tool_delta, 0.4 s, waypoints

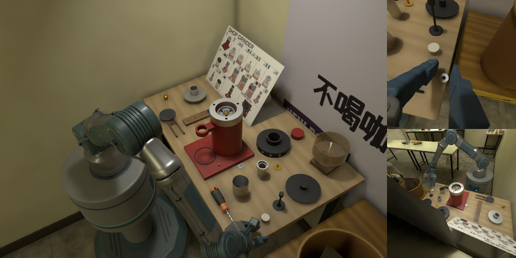R 128 955 394, 55 74 38, 45 12 -89, 29. Base. Camera 980, -7 73 68, 100 10 0

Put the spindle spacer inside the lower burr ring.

R489502511500500500500 B500501500
